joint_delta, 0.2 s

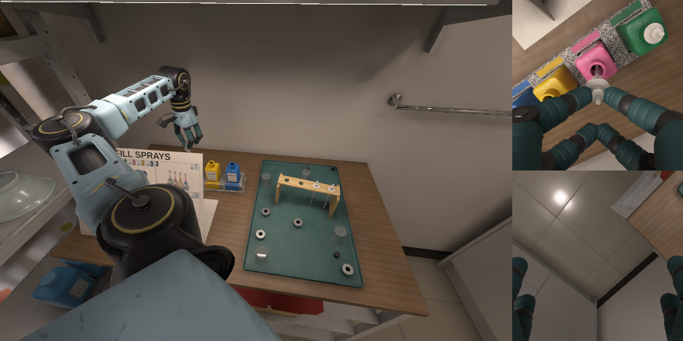R joints 124 31 -109 72 -63 98 128, 536 -188 354, 0 0 -100, 0 100 0, 112, tips 19 -66 131, 19 66 131, -19 66 131, -19 -66 131. L joints 87 110 -84 79 -91 93 74, 246 689 194, -1 2 -100, -27 96 2, 7, tips 18 12 130, 19 -11 130, -19 -6 131, -19 5 131. Torso joints 722. Base. Head 55 43. Camera 100 70 607, 42 60 -68, 82 -58 0

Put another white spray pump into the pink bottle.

Ri500500500m500500500r500500500 L491505457506513448502493t500492496i500514493m500516491r500484491 B500500500
